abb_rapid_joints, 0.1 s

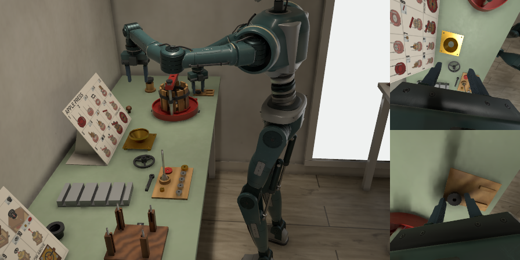R joints 63 32 -91 55 -101 64 65, 548 -282 28, 1 -1 -100, -64 -77 0, 44. L joints 92 47 -84 79 -90 98 -38, 539 302 332, 0 0 -100, -94 -35 0, 62. Torso joints 496. Base. Camera -395 1560 973, 40 -76 -51, -89 -45 -4
T_ROB_R: MoveAbsJ [63.4,32.1,-91.4,54.5,-100.7,64.3,64.9], vmax, fine, tool0;
T_ROB_R: g_MoveTo 44.1;
T_ROB_L: MoveAbsJ [91.9,46.9,-84.0,78.6,-90.1,97.6,-37.9], vmax, fine, tool0;
T_ROB_L: g_MoveTo 62.0;
Set_torso [495.8];
Set_base [0.0,0.0,0.0];

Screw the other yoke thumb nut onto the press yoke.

T_ROB_R: MoveAbsJ [63.1,31.8,-91.4,53.9,-100.7,63.9,64.6], vmax, fine, tool0;
Set_base [0.1,0.0,0.0];
